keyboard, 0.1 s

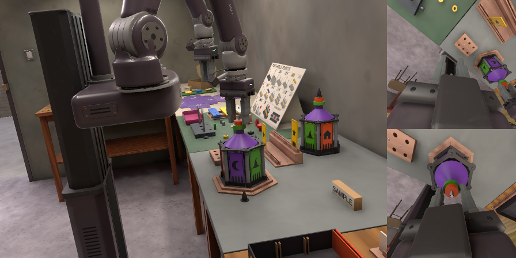R 111 268 1000, 0 100 0, 73 0 -68, 40. L 40 178 1321, 0 100 0, 63 0 -78, 26. Base. Camera 475, -3 27 96, 99 11 0

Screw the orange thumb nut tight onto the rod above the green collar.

R> r1 q1
